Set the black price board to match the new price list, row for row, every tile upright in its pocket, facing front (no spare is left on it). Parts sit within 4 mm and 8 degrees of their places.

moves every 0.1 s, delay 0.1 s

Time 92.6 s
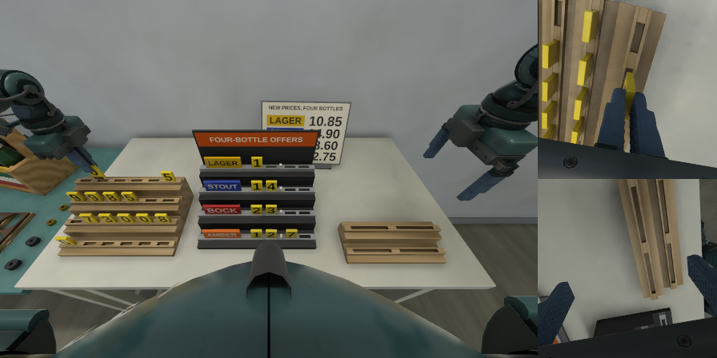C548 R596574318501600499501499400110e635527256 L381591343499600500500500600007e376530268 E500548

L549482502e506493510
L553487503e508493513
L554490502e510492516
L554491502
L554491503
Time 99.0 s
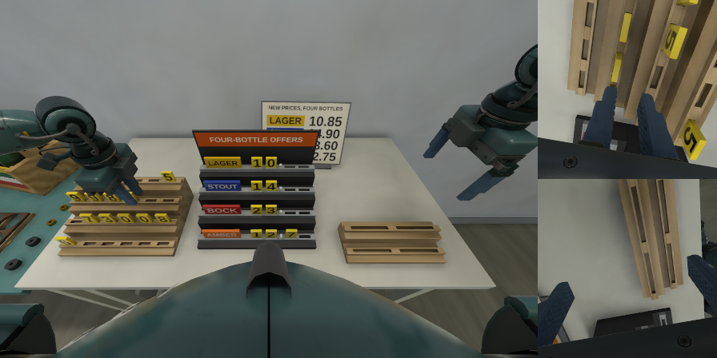C548 R596573318501600499501499400110e635527256 L417597320500600500500500600022e373530260 E500548

L447512483
L447512483
L448512483
L447513483
L449515484
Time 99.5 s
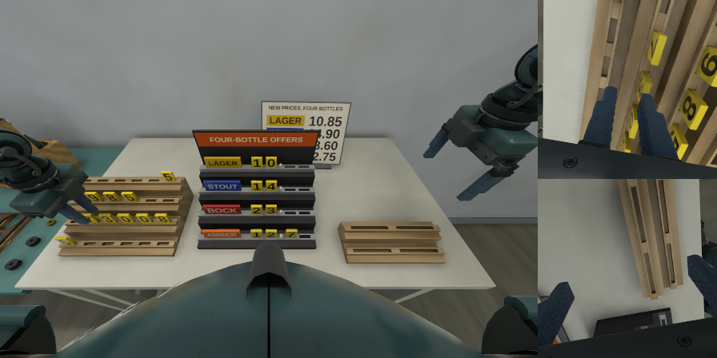C548 R597574318501600499501499400110e635527256 L389603311500600500501500600022e369537239 E500548

L453520485
L465521489
L481519493
L493512498
L498505500
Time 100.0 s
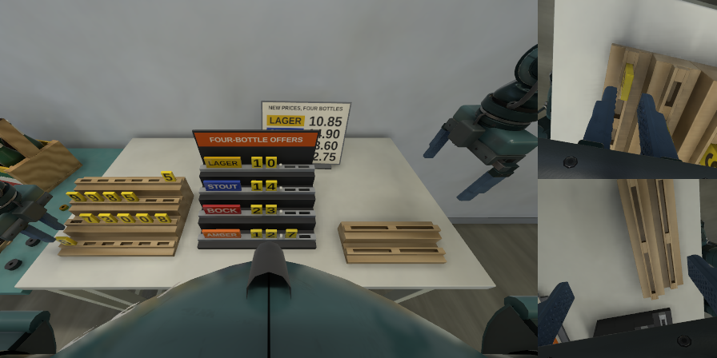C548 R597573318501600499501499400110e635527256 L369613304500600500501500600022e369539231 E500548

hold
hold
L501509500
L500517500
L500516500
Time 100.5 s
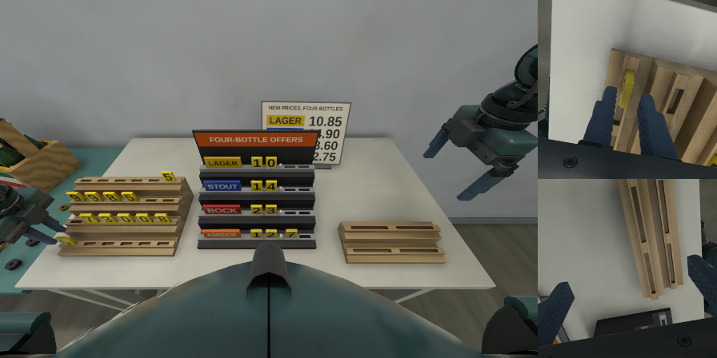C548 R596574318501600499501499400110e635527256 L368615304499600500501500600022e369539232 E500548

L500511501500500500478
L500506500
L500503500
L500501500
L500500500
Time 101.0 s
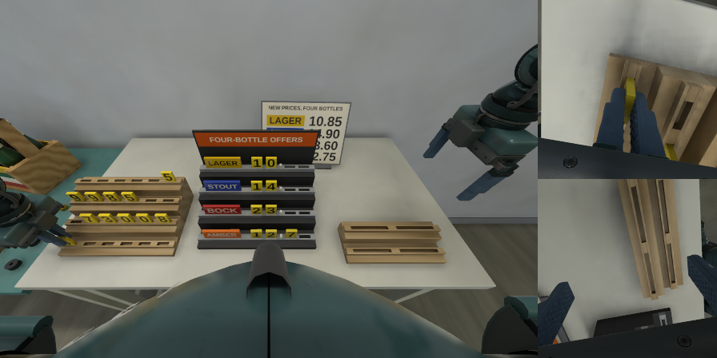C548 R596574318501600499501499400110e635527256 L368621304499600500500500600008e369538234 E500548

L500497500
L500490500
L501476500
L504466500e502504490
L520464502e500503494
